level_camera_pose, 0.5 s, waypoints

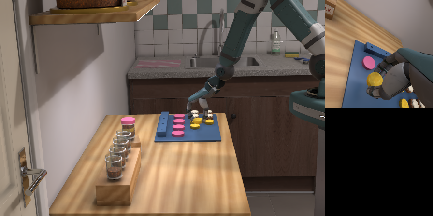R 124 559 1869, 0 100 1, -85 0 53, 34, tips 15 21 124, 21 69 125, 4 69 125. Base. Camera 643, -1 26 96, 100 3 0
R531640717500600501415500553034t500500500i500500500m500500500 B500500500

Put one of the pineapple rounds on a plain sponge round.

R508629673500600500402500517019t500506499i500496499m500498499
